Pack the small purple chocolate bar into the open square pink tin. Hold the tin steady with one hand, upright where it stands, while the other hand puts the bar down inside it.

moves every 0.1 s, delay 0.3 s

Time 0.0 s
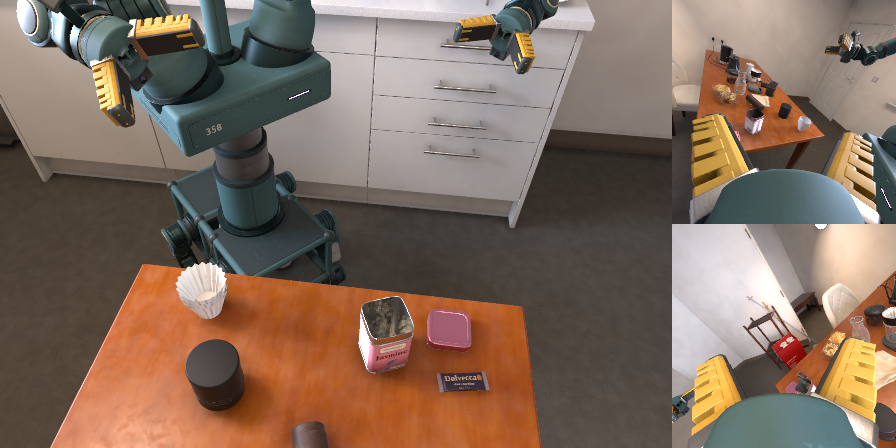C547 R449577379581507442444536426087e377522466 L564612459440507420420484558087e544548532

hold
R500502500 L500502500
R500507500e500507500 L500507500e500507500
R500514500e500515501 L500514500e500514500
R500521500e500521500 L500521500e500521500
R500525500e501522498 L500525500e501523499
R500527500e501522496 L500527500e502525499
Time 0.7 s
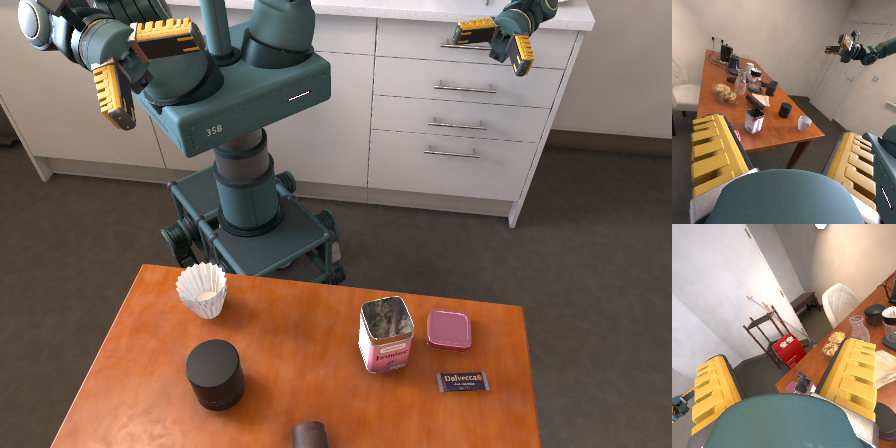C547 R449580379581507442444536426087e378525466 L564615459440507420420484558087e544551532

R501524500e501521498 L500524500e501523500
R501521500e500521500 L500521500e500521500
R500521500e500522500 L500521500e500521500
R499521500e499522501 L500521500e500521500
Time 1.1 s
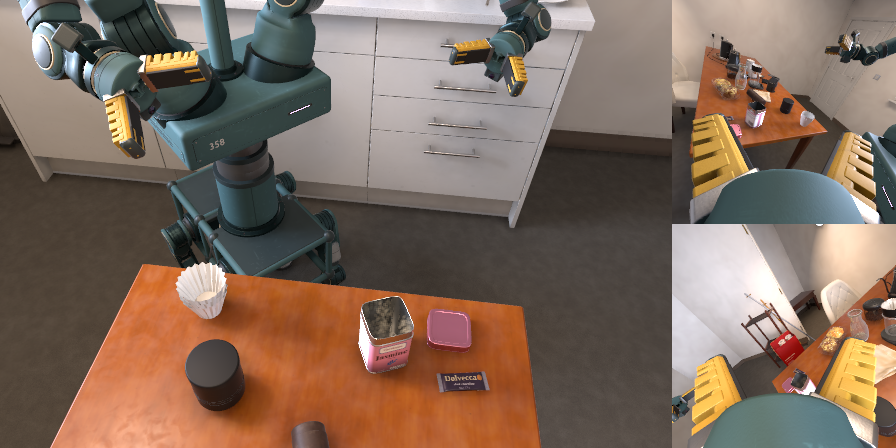C547 R449590379581507442444537426087e378532465 L564624459440507420420484558087e545559532

R500521500e500522501 L500521500e500521500
R500522500e500522500 L500522500e500522500
R500522500e500521500 L500522500e500522500
R500521500e500521500 L500521500e500521500
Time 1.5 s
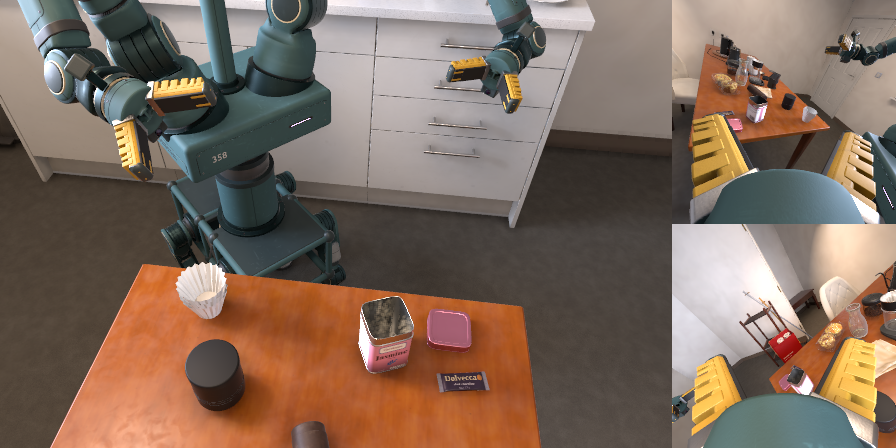C547 R449600379581507442444536426087e378543465 L564634459440507420420484558087e545570532

R500519500e500521501 L500519500e500520500
R500518500e499521501 L500519500e499520500
R500516500e499521504 L500516500e498519501
R500511500e499516504 L500510500e498513501
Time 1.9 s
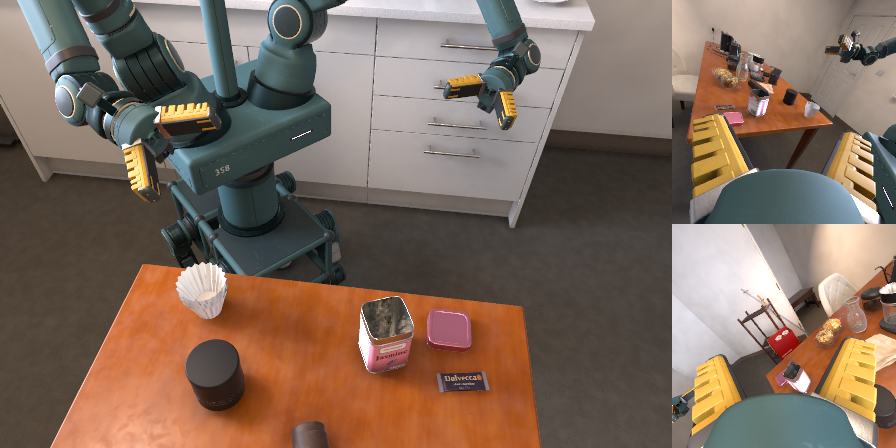C547 R449608379581507442444536426087e378550465 L564642459440507420420484558087e545577532

L500503500
hold
hold
hold
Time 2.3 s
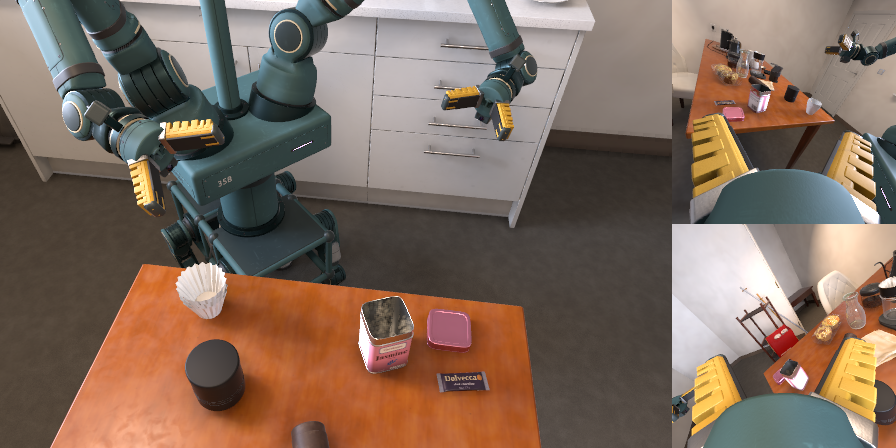C547 R449613379581507442444536426087e377558466 L564648459440507420420484558087e544584532

hold
R509505497500498502465 L498499495503499501460
R520511492499496504500 L496496488506498502460
R532518487499494506500 L494493480509497502460
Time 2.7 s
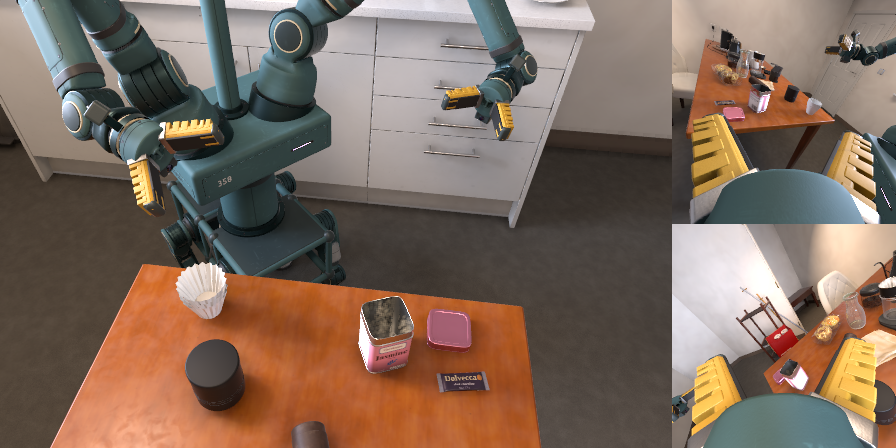C547 R449613379581507442444536426087e377558466 L564648459440507420420484558087e544584532

R538522484499492508500 L493492476511497503460
R543523484499491509500 L492491473513496503463
R545525483498491509500 L491490471514495503500
R546526482498491509500 L490489469515495504500
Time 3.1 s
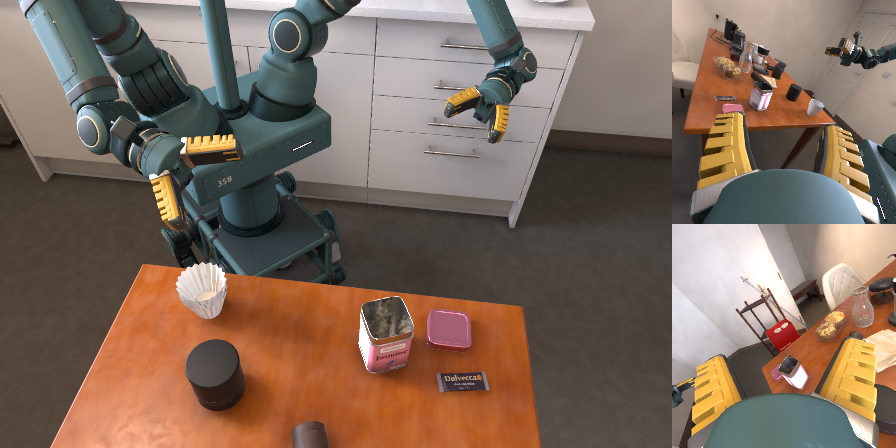C547 R459618375584512447447532422085e381559458 L562646453442513419419477554057e542582531

R545525483498491509500 L491489470515496504500
R545524483499491510500 L491489470515496504500
R547525482499491510500 L491489470515495503500
R546526481498491510500 L490489469515495503500
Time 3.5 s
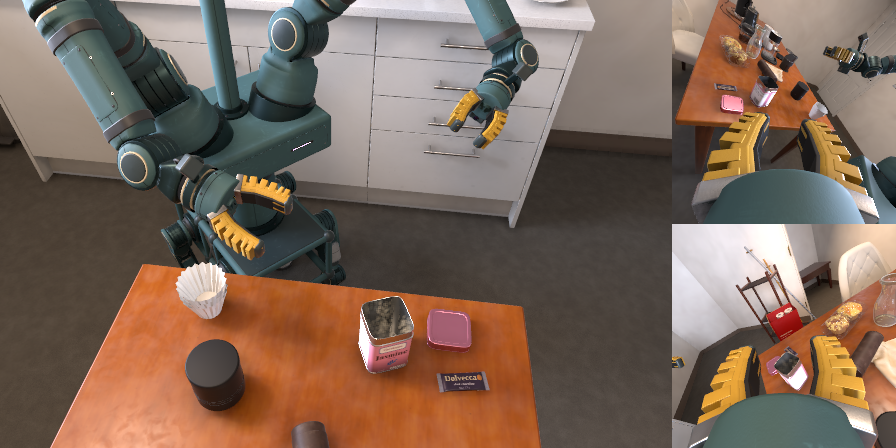C547 R480630368589523460455523413053e394566437 L558641439446528420418460541033e535576526

R545525482498491509500 L491489470515495504500
R546525483498491509500 L490489470515495504500
R546525482498491510500 L491489470515495504500
R545525482498491510500 L490489469515495504500
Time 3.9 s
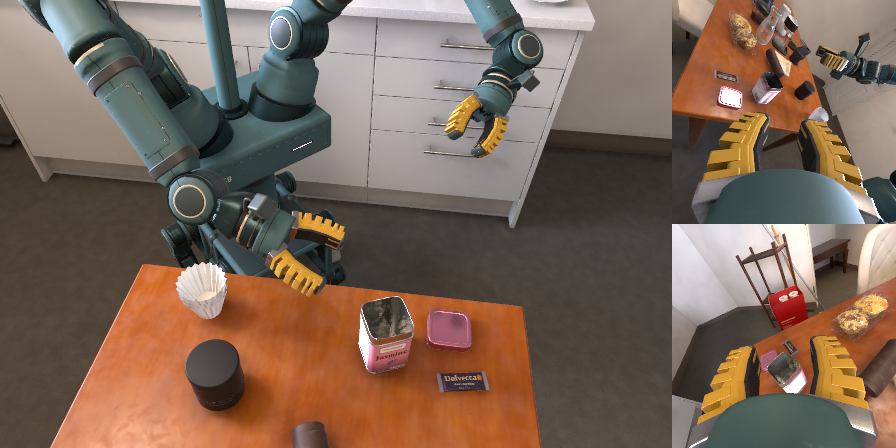C547 R497639361589534470464516408053e404573427 L554637428449541424418450528033e532574521

R545525481498491509500 L490490469515495504500
R545525481499491509500 L490490470515496504500
R545526482499491510500 L491489470514496504500
R543529486498491510500 L491488469515495503500
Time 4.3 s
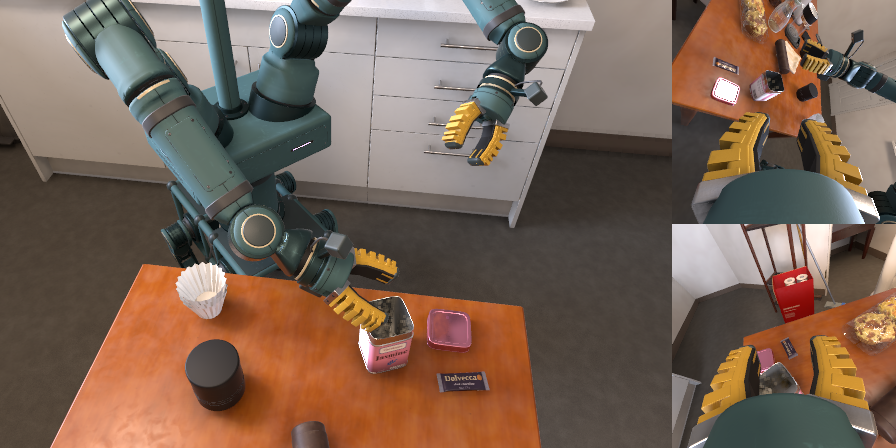C547 R516650354587545481475509404053e420584417 L550632415451554431420441510033e528574513

R537534490498491510500 L491490470515495503500
R530538496498490510500 L490490471514496504500
R525542501498490510500 L491491473513496504500
R519540504498492508500 L493492477511496503500
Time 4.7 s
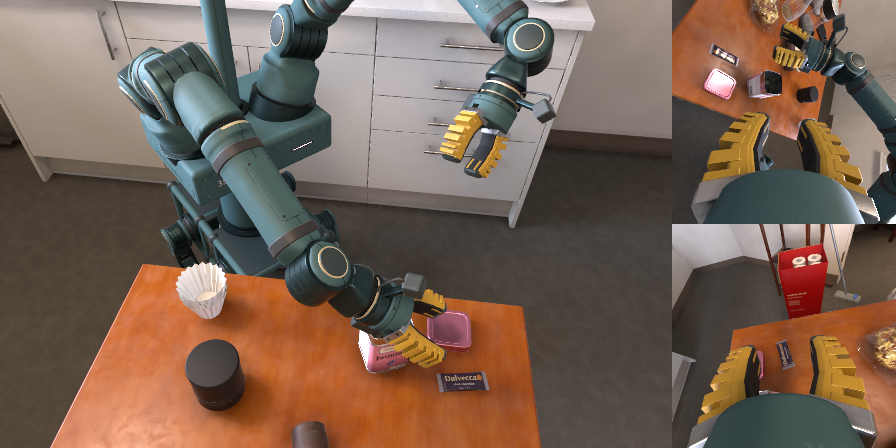C547 R535662348582556492488504401053e443601413 L547628403452565441423436491033e524576501

R514537505498493507500 L493493481509497502500
R509527503499494506500 L496495486507498502500
R507520503499496504500 L497496489505498502500
R504511501499498502500 L498498494
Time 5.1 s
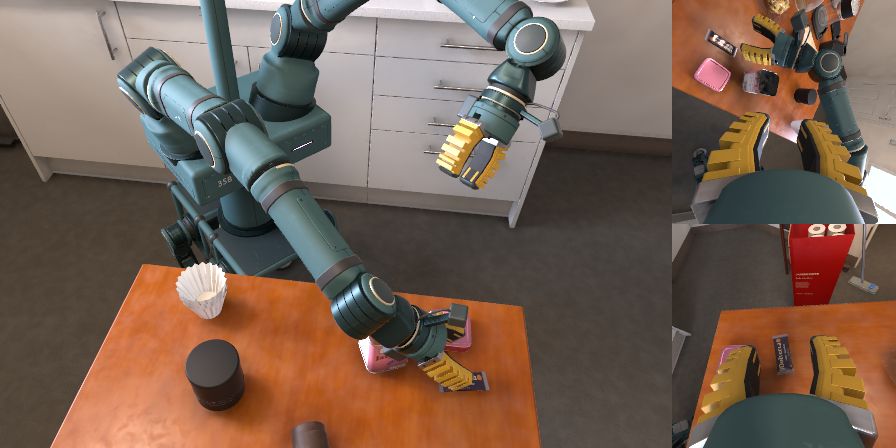C547 R544678348574567501501501400053e457624413 L544624392452573451428435476033e520583488

hold
R500500500
hold
R500502500500500499495
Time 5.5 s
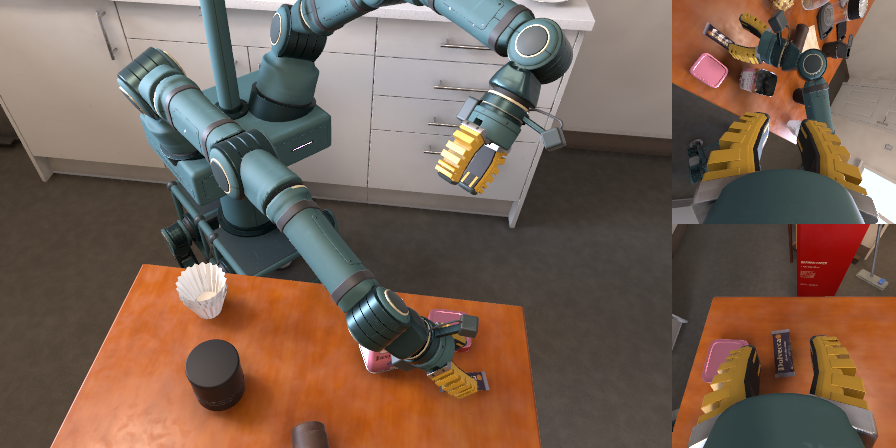C547 R547686349571571504506500400053e460638413 L542623388451574454429436470033e520588481

R499507499501499497500
R497514499501497494500
R496520499501496492500
R497519499500497492500
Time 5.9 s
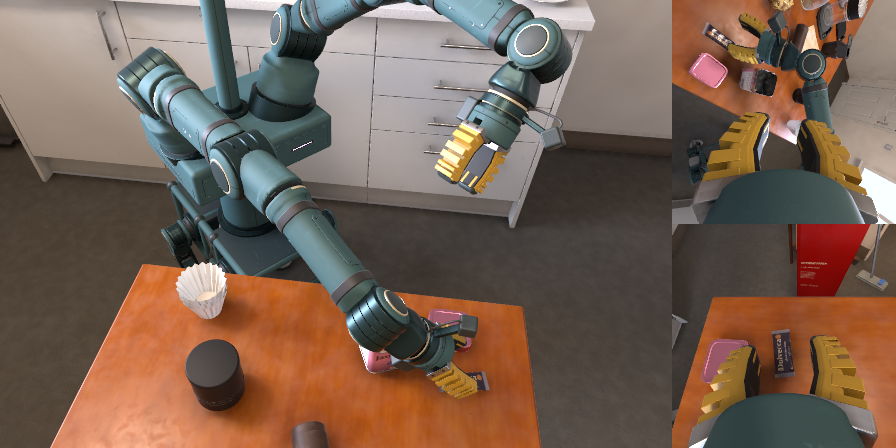C547 R547686349572569505507500400053e460639412 L542623388451574454429436470033e520588481

R497518499500497493500 L500500500
R498517500501497494500
R498516500501498496500
R499514501
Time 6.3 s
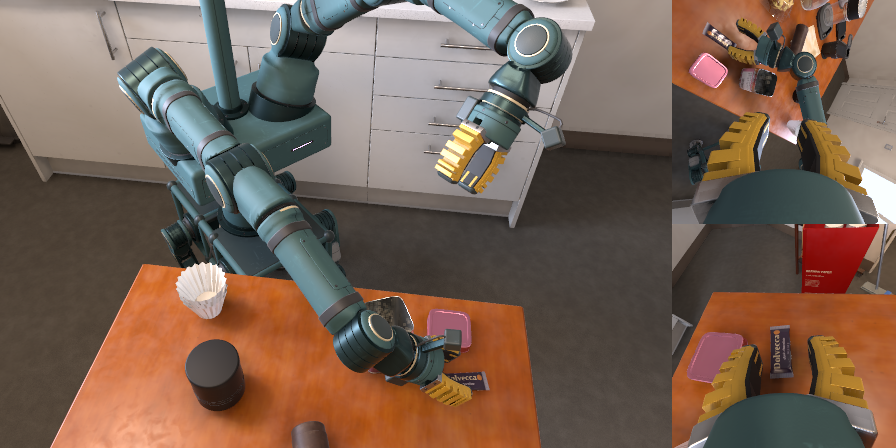C547 R545694349578561509512500401050e457646410 L542623388451574454429436470033e520588481

R499512502500500499500
R500511501
R499508500
hold
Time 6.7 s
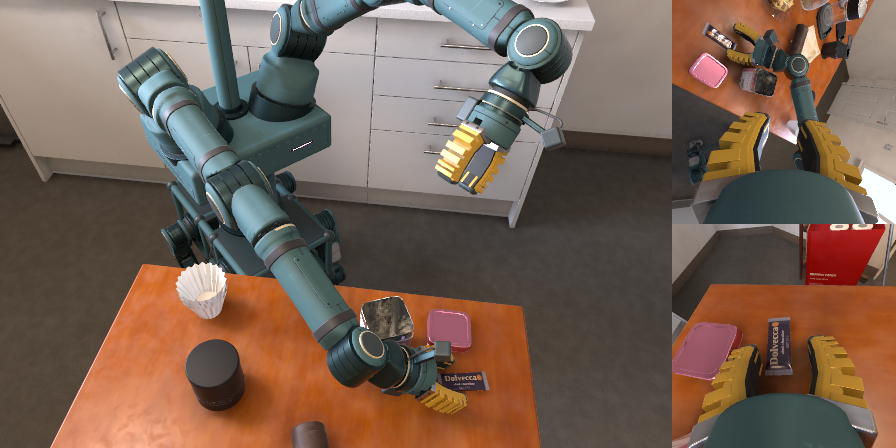C547 R545700349581558511513500401050e456653410 L542623388451574454429436470033e520588481

hold
hold
hold
R501501500
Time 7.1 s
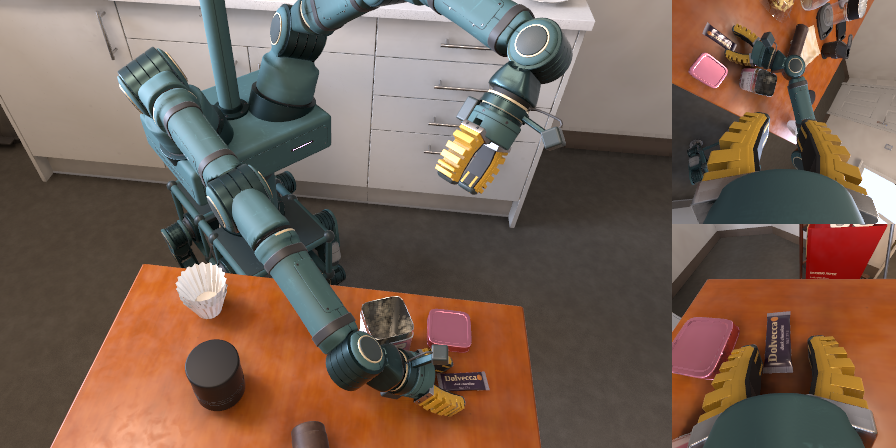C547 R544702349581558511513500401050e456655410 L542623388451574454429436470033e520588481

R501502500
R500503500
R500500500
hold
hold
